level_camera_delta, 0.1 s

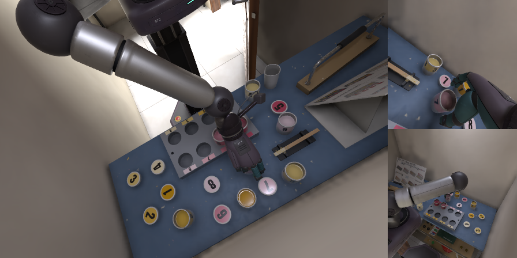R 21 607 158, 0 100 0, 44 0 -90, 78, tips 15 0 124, 23 91 126, 6 94 125, -10 40 66, -22 39 60. Base. Camera 697, -23 88 41, 97 25 0

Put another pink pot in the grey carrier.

R500528500500500500493t500505500i500498500m500495500r500500500l500500499 B500500500
